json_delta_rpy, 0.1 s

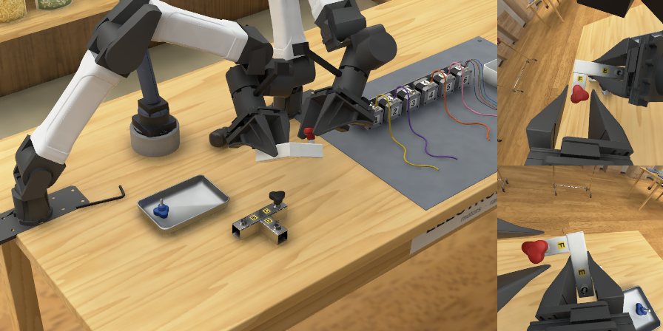R 324 61 145, 84 -31 -45, -14 -92 36, 25. L 333 118 169, 42 -75 -51, -81 -6 -59, 40. Camera 1216 -700 986, -63 49 -60, 60 80 2

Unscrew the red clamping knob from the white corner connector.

{"right": {"grip": 0.19}, "left": {"position": {"x": 0.8, "y": -0.5, "z": 0.4}, "rotation": {"roll": 4.5, "pitch": -2.2, "yaw": -5.8}}}
